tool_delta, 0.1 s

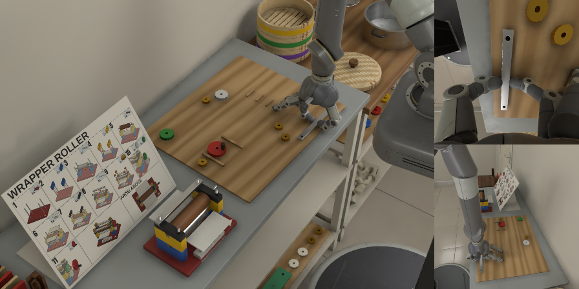R 276 1385 1443, -1 100 0, -77 -1 63, 12, tips 0 -20 158, 30 126 156, 0 15 160, -30 121 160. Base. Camera 1397, -1 71 70, 100 2 0

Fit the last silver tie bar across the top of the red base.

R500500502501500500488t500505497i500494505m500491494
